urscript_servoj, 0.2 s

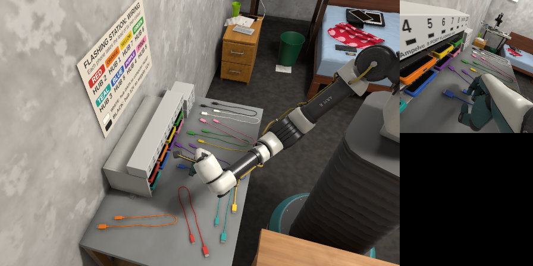R joints 28 24 60 -15 -108 145, 400 -559 832, 14 -31 -94, -91 -41 0, 11, tips 17 29 107, 18 65 108, 7 44 74, -10 40 66, -22 39 59. Torso joints 375. Base. Camera 873 -148 1768, -51 -40 -76, -62 78 0
servoj([0.4835, 0.4256, 1.0477, -0.2686, -1.8858, 2.5357])
rq_move(227)
set_thumb([0.017, 0.029, 0.107])
set_index([0.018, 0.065, 0.108])
set_middle([0.007, 0.044, 0.074])
set_ring([-0.010, 0.040, 0.066])
set_little([-0.022, 0.039, 0.059])
set_torso([0.375])
set_base([0.000, 0.000, 0.0000])

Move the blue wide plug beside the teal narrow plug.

servoj([0.5179, 0.4345, 0.9912, -0.2557, -1.8893, 2.5689])
rq_move(226)
set_index([0.017, 0.066, 0.107])
set_little([-0.021, 0.039, 0.059])
set_base([0.000, 0.000, 0.0005])
